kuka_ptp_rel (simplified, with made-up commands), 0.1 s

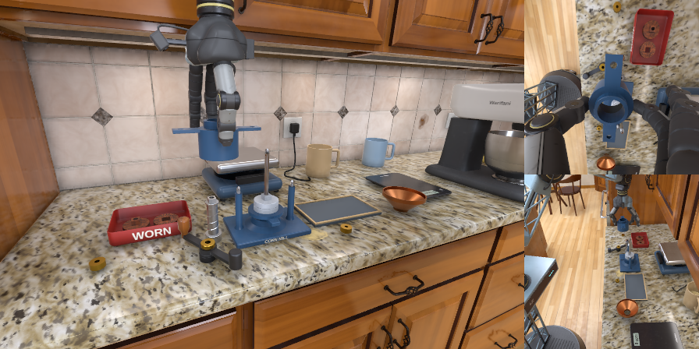R joints -33 31 27 87 -15 65 49, 506 555 1164, 1 1 -100, 97 22 1, 66, tips 0 -47 175, 30 99 175, 0 43 177, -30 94 177. Torso joints 544. Camera 24 553 1234, 94 -15 -31, -16 -99 2

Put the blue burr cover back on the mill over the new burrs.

PTP_REL {A1 1.69, A2 -1.06, A3 -0.10, A4 0.52, A5 0.56, A6 0.39, A7 -1.88}
GRIP(51.3)
